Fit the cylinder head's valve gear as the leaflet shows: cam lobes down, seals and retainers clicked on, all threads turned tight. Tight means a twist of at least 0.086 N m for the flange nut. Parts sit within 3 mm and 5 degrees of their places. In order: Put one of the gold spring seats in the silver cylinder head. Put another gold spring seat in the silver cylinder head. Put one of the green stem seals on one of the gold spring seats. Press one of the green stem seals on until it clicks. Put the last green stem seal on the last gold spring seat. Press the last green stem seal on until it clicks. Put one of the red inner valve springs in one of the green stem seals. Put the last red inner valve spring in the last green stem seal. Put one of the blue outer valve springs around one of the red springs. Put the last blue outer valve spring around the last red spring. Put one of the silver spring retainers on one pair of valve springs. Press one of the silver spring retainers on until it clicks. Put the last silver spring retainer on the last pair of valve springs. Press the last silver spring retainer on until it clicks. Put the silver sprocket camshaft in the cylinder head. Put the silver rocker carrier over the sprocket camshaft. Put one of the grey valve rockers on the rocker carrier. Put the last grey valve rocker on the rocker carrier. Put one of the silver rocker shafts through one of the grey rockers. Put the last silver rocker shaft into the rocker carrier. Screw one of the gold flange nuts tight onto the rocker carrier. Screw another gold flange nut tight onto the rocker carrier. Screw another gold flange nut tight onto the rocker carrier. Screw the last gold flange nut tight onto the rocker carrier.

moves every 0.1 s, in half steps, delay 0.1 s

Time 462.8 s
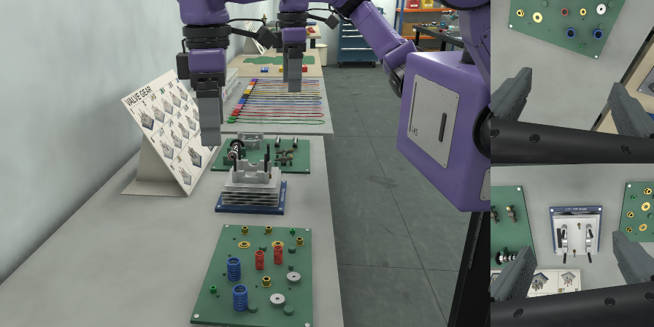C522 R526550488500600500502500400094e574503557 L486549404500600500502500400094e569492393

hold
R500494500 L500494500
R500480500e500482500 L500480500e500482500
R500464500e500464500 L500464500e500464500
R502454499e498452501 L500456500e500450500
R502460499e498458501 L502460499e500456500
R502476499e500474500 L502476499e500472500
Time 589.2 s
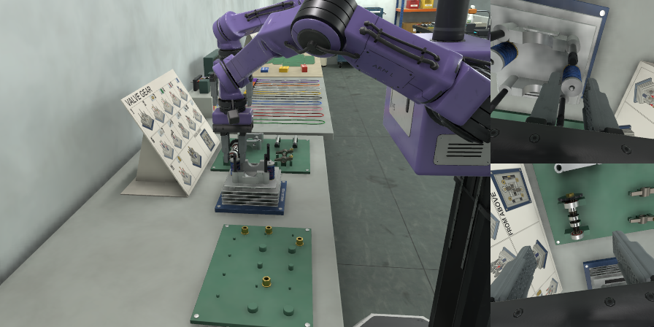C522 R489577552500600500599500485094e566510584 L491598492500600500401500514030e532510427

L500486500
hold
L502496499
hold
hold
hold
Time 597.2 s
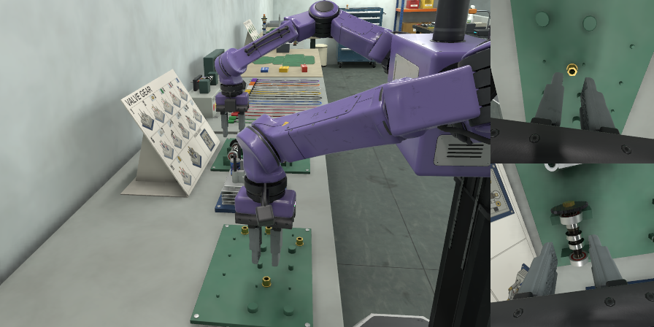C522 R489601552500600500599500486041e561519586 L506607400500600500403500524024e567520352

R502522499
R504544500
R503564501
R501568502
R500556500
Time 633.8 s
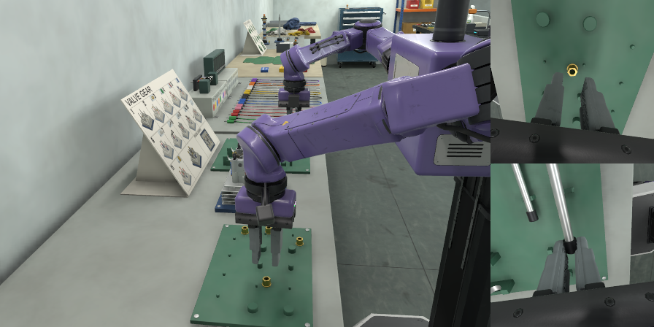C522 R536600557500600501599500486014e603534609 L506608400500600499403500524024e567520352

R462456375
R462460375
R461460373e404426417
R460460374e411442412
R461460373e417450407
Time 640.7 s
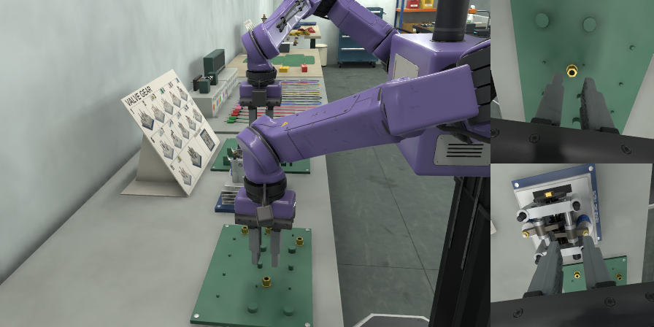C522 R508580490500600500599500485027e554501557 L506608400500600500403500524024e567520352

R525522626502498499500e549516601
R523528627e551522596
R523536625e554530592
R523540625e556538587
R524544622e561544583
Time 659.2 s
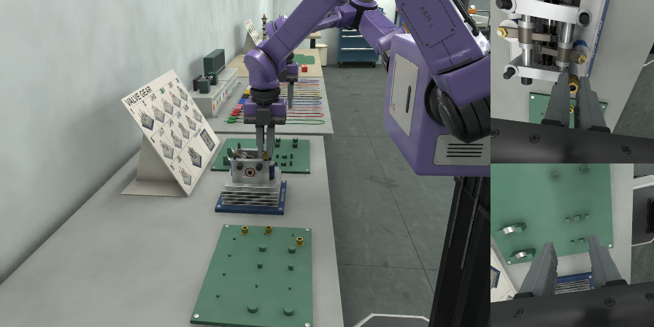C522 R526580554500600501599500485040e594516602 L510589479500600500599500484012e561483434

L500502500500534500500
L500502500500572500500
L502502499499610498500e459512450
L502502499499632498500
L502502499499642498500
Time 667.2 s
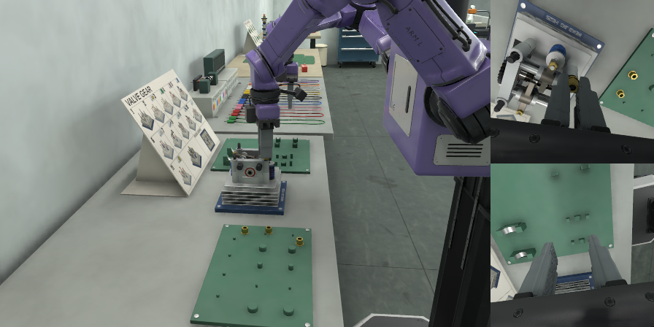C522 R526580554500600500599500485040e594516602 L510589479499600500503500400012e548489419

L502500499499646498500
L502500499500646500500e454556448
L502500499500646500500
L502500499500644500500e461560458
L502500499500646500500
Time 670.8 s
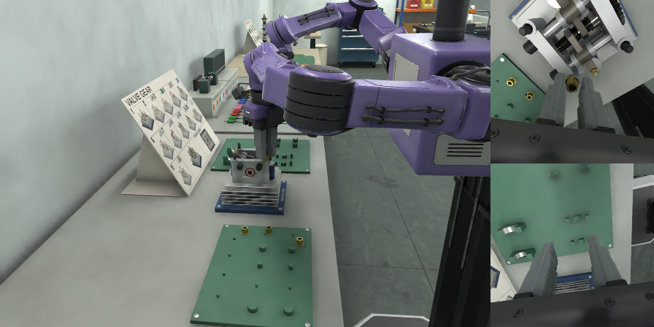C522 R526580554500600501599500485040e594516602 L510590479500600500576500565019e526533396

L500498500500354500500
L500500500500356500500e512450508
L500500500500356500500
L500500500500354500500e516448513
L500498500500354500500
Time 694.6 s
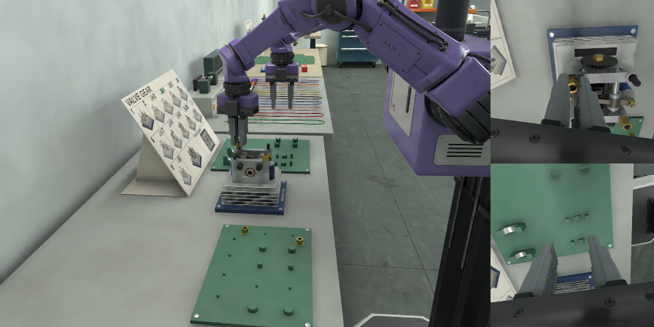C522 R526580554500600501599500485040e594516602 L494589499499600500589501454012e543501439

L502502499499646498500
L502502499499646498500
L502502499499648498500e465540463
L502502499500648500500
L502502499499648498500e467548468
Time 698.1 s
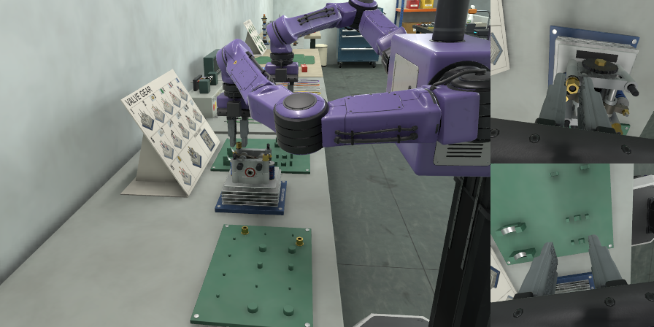C522 R526580554500600501599500485040e594516602 L494590499500600500599500487019e523551423

L502498499500358500500
L499500498500356500500e500460489
L499498498500354500500
L500500500500354500500e501458497
L500498500500354500500
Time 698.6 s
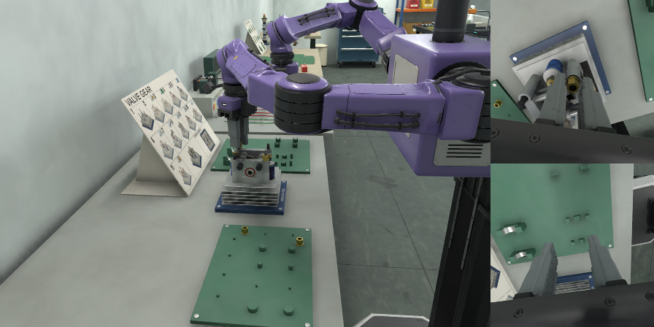C522 R526580554500600501599500485040e594516602 L494589499500600500558500582019e523542421

L500500500500354500500e504462498
L500498500500354500500
L500500500500354500500e507458501
L500498500500354500500
L500500500500354500500e509456507
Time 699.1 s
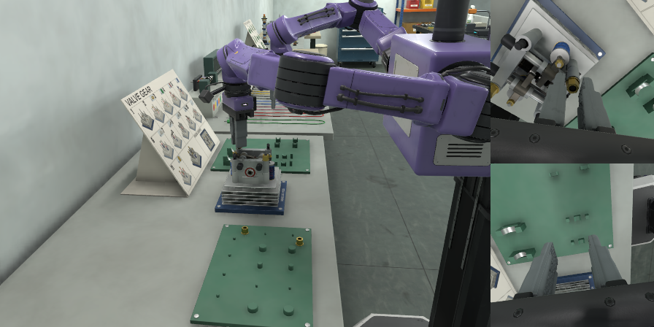C522 R526580554500600501599500485040e594516602 L494589499500600500452500588019e524532421

L500498500500356500500
L502500499500356500500e512458508
L500498500500354500500
L500500500500354500500e516458513
L500498500500354500500
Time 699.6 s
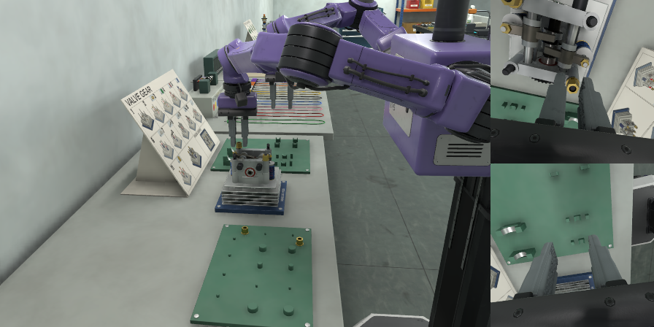C522 R526580554500600501599500485040e594516602 L494589499500600500400500496019e526522423

L500498500500354500500e519460518
L500498500500356500500
L499500498502356499500
L499500498502354499500e525458524
L499498498500354500500
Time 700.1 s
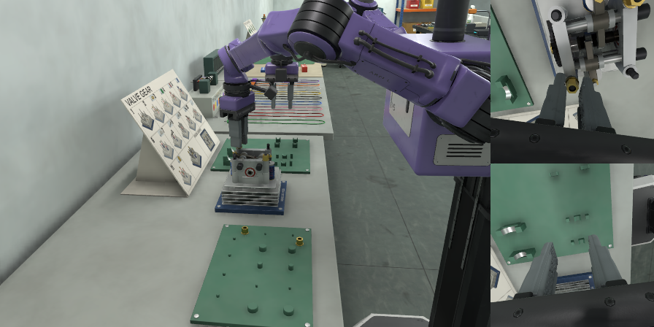C522 R526580554500600501599500485040e594516602 L494589499500600500460500408019e531512427

L500498500500354500500e528464531
L500498500500356500500
L500500500500356500500e531470532
L500500500500354500500
L500498500500362500500
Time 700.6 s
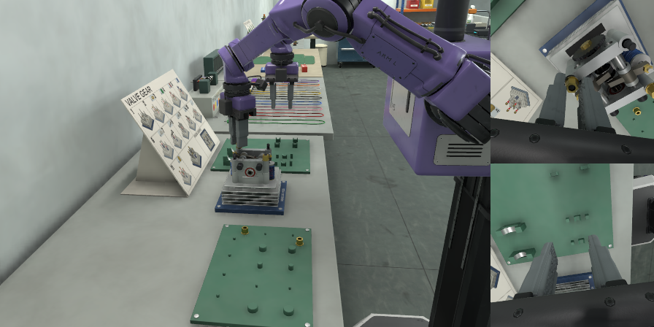C522 R526580554500600501599500485040e594516602 L494589499500600500564500423019e538504434

L500498500500404500500
L500498500500452500500
hold
hold
hold
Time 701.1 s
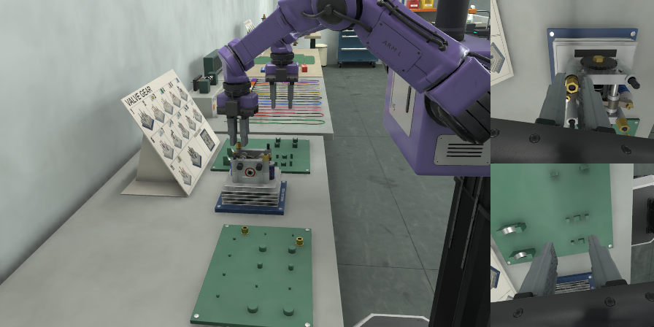C522 R526580554500600501599500485040e594516602 L494589499500600500595500468019e543501440

L502500499500506500488
L502500499500518500500e491504489
L500500500500558500500
L502500499500600500500
L502500499500632500500e467526462
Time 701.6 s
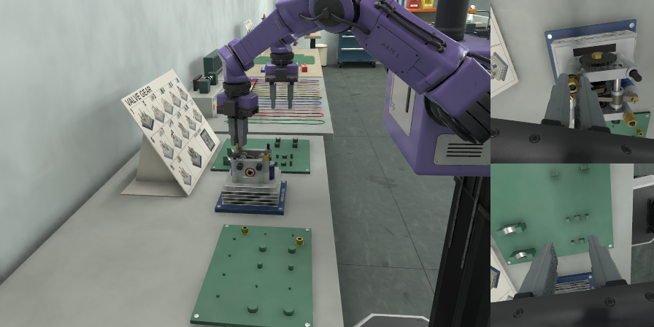C522 R526580554500600501599500485040e594516602 L494589499500600500586500449012e541501438

L502500499500642500495
L502500499502646499500
L502500499501646497500e467540464
L502500499499646498500
L502500499500646500500e469546468
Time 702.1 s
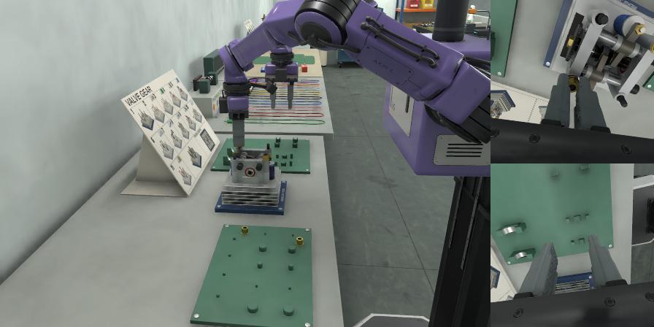C522 R526580554500600500599500485040e594516602 L494589499500600500495500400012e535507430

L502500499500644500500
L502500499500644500500e472548475
L502500499499646498500
L501500497500646500500
L501500497500646500500e481546482
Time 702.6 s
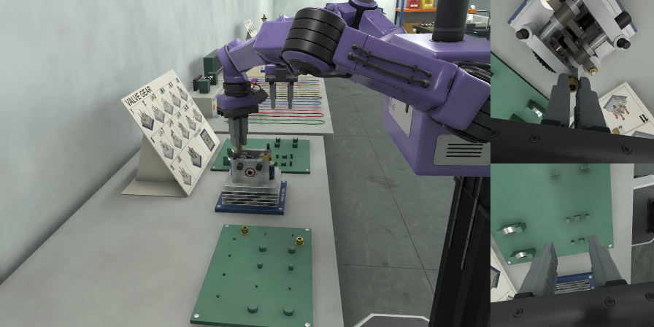C522 R526580554500600501599500485040e594516602 L494589499500600500408500461012e528517425

L501500497500646500500
L501500497500646500500e484550487
L501500497500644500500
L501500497500644500500e488550492
L501500497500646500500
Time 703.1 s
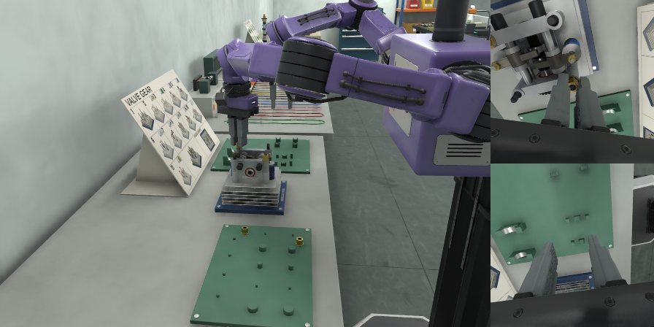C522 R526580554500600500599500485040e594516602 L494589499500600500424500565012e525527421

L499500498500646500500e491550495
L499500498500646500500
L499500498500646500500e494546502
L499500498500646500500
L499500498500644500500e497548503
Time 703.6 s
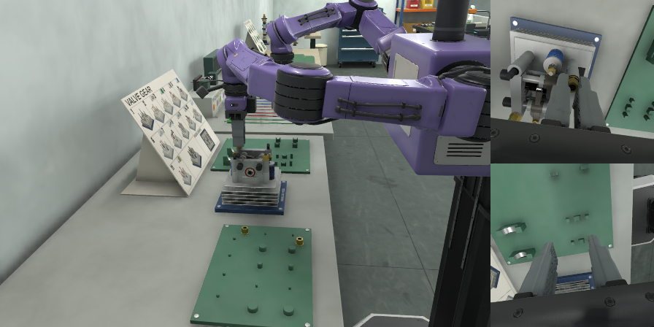C522 R526580554500600500599500485040e594516602 L494589499500600500525500597012e523537421

L499500498500644500500
L499500498500646500500e500546506
L500500500500646500500
L500500500500646500500e504546509
L500500500500638500500
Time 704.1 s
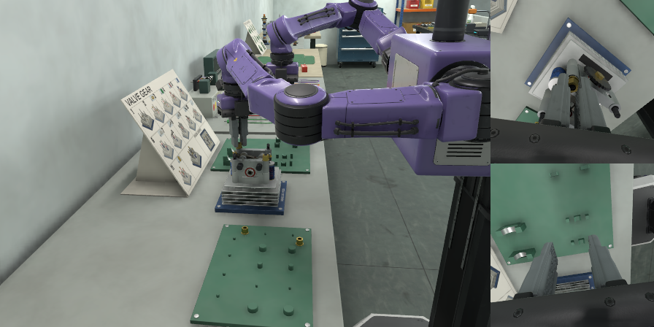C522 R526580554500600501599500485040e594516602 L494589499500600500598500520012e523547422

L500500500500596500500
L500500500500548500500
hold
hold
hold
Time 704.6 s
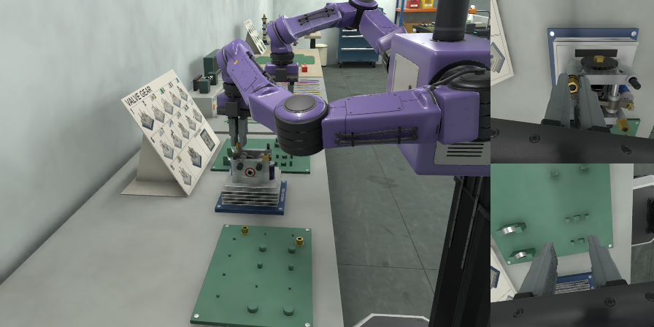C522 R526580554500600501599500485040e594516602 L494589499500600500595500468012e524552423

L500500500500496500510
L500500500500484500507
L502500499500442500500e498490496
L502500499500398500500
L502500499500368500500e497466488
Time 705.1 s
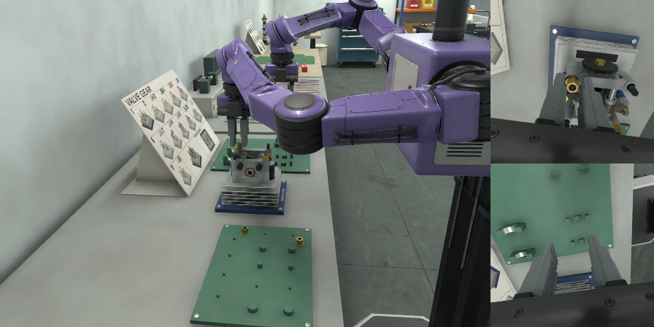C522 R526580554500600501599500485040e594516602 L494589499500600500599500487019e523551423

L500500500500358500500
L499500498500356500500e499458492
L497498499500354500500
L500498500501354502500e501458493
L500498500501354502500
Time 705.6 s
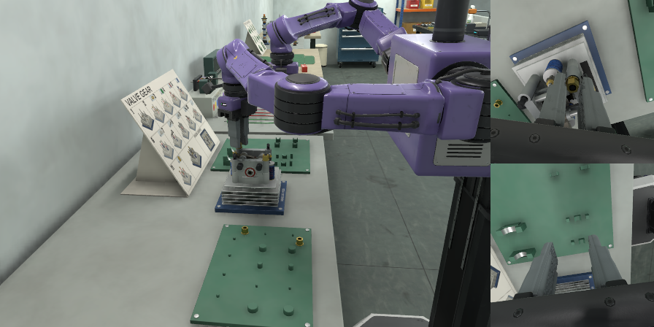C522 R526580554500600501599500485040e594516602 L494590499500600499558500582019e523542421

L502500499500354500500e504460498
L500500500500354500500
L500500500500354500500e507460501
L500498500500356500500
L500500500500356500500e509460505
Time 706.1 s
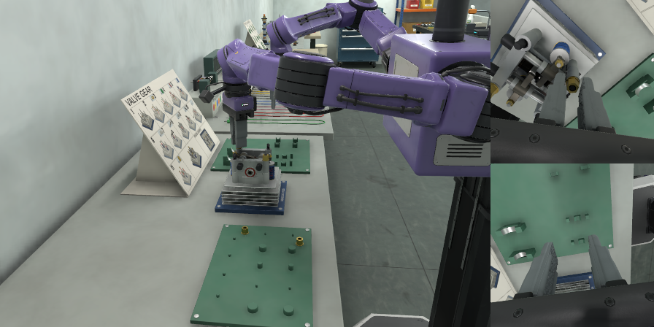C522 R526580554500600501599500485040e594516602 L494590499500600499452500588019e524532421

L500498500500354500500
L500498500500354500500e512458508
L500498500500354500500
L502500499500354500500
L500500500500354500500e519454514
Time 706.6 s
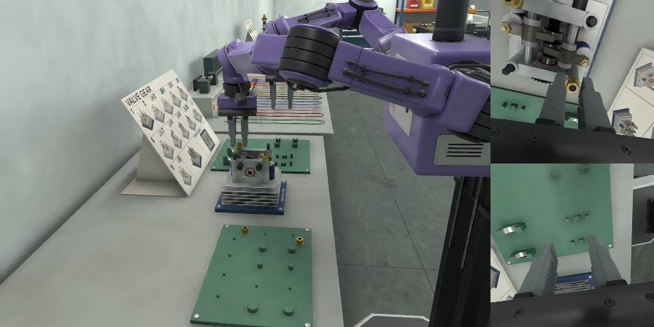C522 R526580554500600501599500485040e594516602 L494589499500600500400500496019e526523423

L499500498500354500500
L500500500500356500500e520460517
L499498498500356500500
L500498500500356500500e525460524
L500498500500354500500
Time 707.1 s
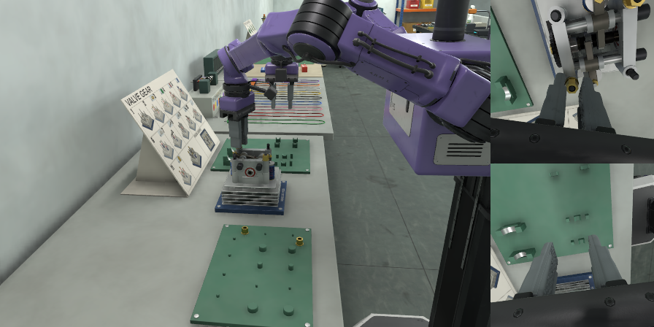C522 R526580554500600501599500485040e594516602 L494590499500600500460500408019e531513427

L500500500500354500500e530464529
L500500500500354500500
L499500498500354500500e531468532
L500498500500354500500
L500498500500364500500
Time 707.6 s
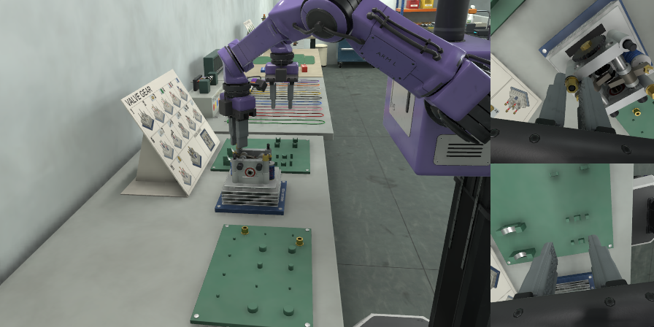C522 R526580554500600501599500485040e594516602 L494590499500600500565500424019e538504434

L500500500501404502500e524484525
hold
hold
L499500498500498500500
hold
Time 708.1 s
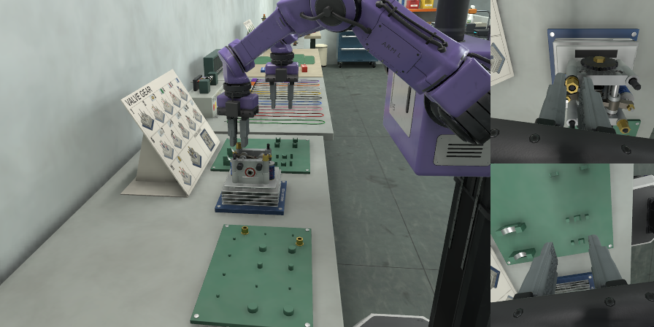C522 R526580554500600501599500485040e594516602 L494590499499600500595501468019e542501439

L502498499500502500488
L502500499500506500500
L500500500500518500500
L502500499500558500500
L502500499500600500500e473520472
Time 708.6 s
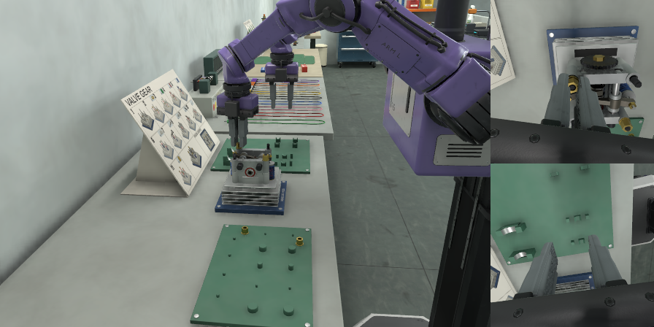C522 R526580554500600501599500485040e594516602 L494589499500600500592500461012e542501438

L502500499500632500495
L502500499500642500500
L502500499500646500500e465536465
L502500499500646500500
L502500499500646500500e466542466
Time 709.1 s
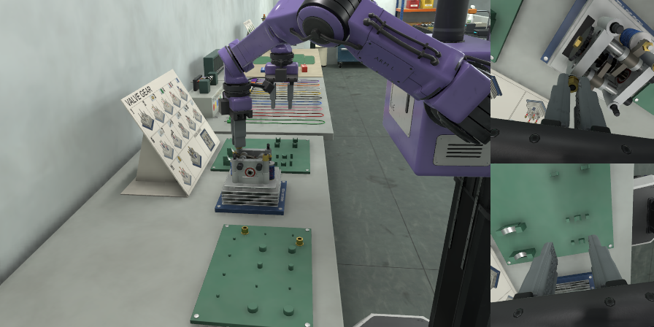C522 R526580554500600500599500485040e594516602 L494590499499600500517500402012e536506432

L502500499499646498500
L502500499499646498500e472546475
L502500499500646500500
L502500499500644500500e476548475
L501500497500644500500
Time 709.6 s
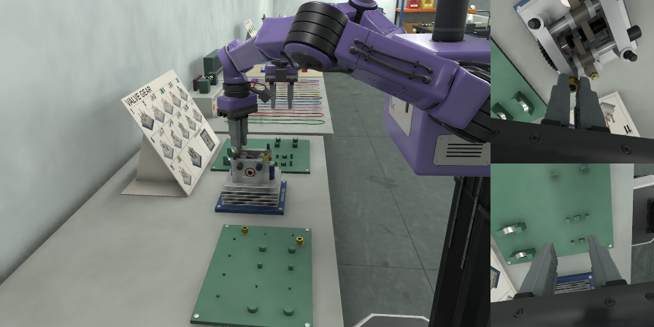C522 R526580554500600500599500485040e594516602 L494590499500600500419500441012e529515426

L501500497500646500500e481550480
L501500497500646500500
L501500497500646500500e484552487
L501500497500646500500
L501500497500646500500
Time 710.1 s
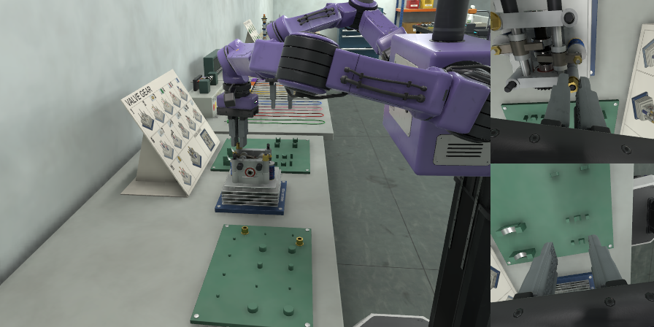C522 R526580554500600500599500485040e594516602 L494590499500600500412500547012e525526422

L501500497500644500500e491548493
L499500498500644500500
L499500498500646500500e493550499
L499500498500646500500
L499500498500646500500e496546502
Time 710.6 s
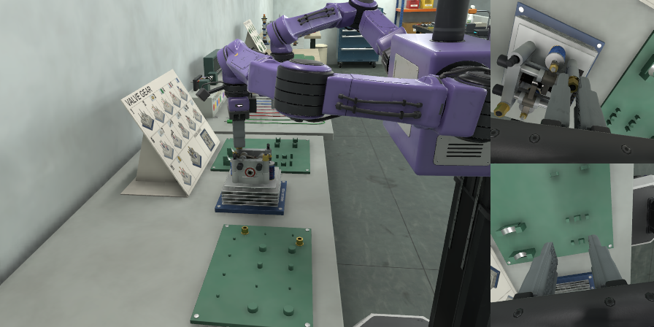C522 R526580554500600501599500485040e594516602 L494590499500600500503500600012e523536421

L499500498500644500500
L499500498500646500500e500546504
L499500498500646500500
L500500500500646500500e503550507
L500500500500646500500
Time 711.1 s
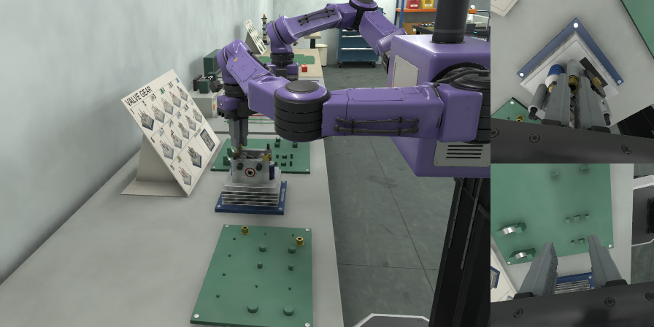C522 R526580554500600501599500485040e594517602 L494590499500600500591500542012e523545421

L500500500500638500500
L500500500500596500500e504530509
L500500500500548500500
hold
hold
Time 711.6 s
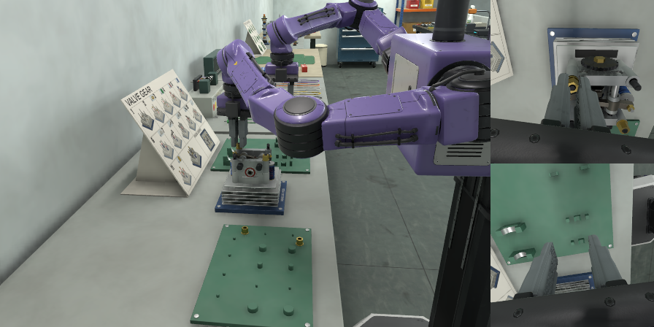C522 R526580554500600501599500485040e594516602 L494590499500600500595500468012e524553423

hold
L500500500500496500510
L500500500500484500507
L502500499500442500500
L502500499500398500500e496468491
